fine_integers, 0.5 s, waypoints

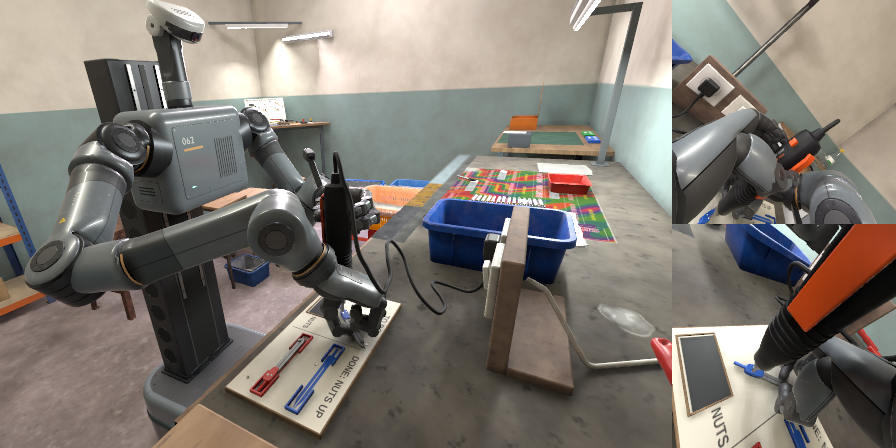R 643 -266 12, -1 -1 -100, 84 54 -2, 0, tips 17 34 108, 24 53 109, 6 45 63, -13 39 58. L 599 -226 189, 14 -99 1, -99 -14 -5, 37, tips 18 -20 124, 26 -75 125, 6 -74 124, -13 -37 60. Base. Camera 816 -664 370, -42 83 -37, 90 43 -5
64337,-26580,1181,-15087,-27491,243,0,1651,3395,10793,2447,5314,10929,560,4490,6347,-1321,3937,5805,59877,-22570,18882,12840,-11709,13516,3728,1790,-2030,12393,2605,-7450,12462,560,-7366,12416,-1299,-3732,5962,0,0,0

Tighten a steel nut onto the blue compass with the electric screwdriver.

64322,-26574,1127,-15093,-27493,239,15,1794,4181,10440,2351,4558,10448,560,4492,6337,-1337,3989,5796,59850,-22574,18987,12821,-11713,13529,2242,2295,-5677,11167,2404,-5643,12050,560,-5687,11846,-1329,-3721,5961,1,0,0
